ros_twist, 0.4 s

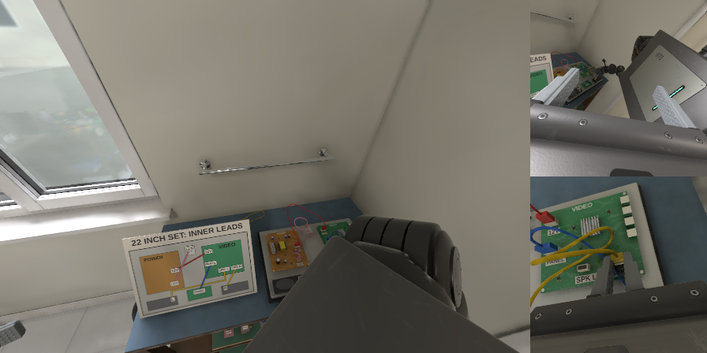R 112 -669 65, 57 -41 -71, -58 -81 0, 16. L 309 130 534, -26 -96 -7, -90 22 38, 110. Base. Head -46 38. Camera 110 -59 786, 55 -57 -61, -72 -70 0

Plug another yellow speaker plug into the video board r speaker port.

right_twist: {linear: {x: -0.001, y: -0.001, z: 0.004}, angular: {x: 0.00, y: 0.00, z: 0.00}}
right_gripper: {position: 0.000}
left_twist: {linear: {x: 0.000, y: 0.000, z: 0.000}, angular: {x: 0.00, y: 0.00, z: 0.00}}
left_gripper: {position: 0.110}
cmd_vel: {linear: {x: 0.000, y: 0.000}, angular: {z: 0.000}}
head: {pan: 0.00, tilt: 0.00}
